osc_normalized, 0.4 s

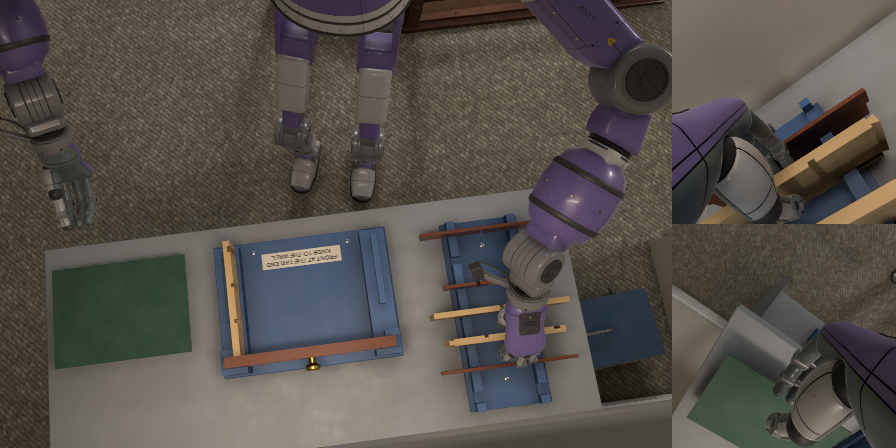R 454 -383 131, 92 28 -27, -26 -8 -96, 16, tips 15 31 124, 21 62 125, 4 63 125, -12 63 122. L 520 393 52, 0 0 -100, -96 -29 0, 26, tips 15 -26 124, 21 -66 126, 4 -67 125, -13 -67 122. Base. Camera 622 112 1193, -22 -4 -98, -16 99 0

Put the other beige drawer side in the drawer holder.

[0.000, 0.000, 0.000, 0.000, 0.000, 0.000, 0.65, 0.000, 0.000, 0.000, 0.000, 0.000, 0.000, 0.000, 0.000, 0.000, 0.000, 0.000, 0.000, 0.000, 0.000, 0.000, 0.000, 0.000, 0.000, 0.73, 0.001, -0.019, 0.000, 0.000, 0.031, -0.004, 0.000, 0.031, 0.000, 0.000, 0.038, 0.000, 0.000, 0.000, 0.000]
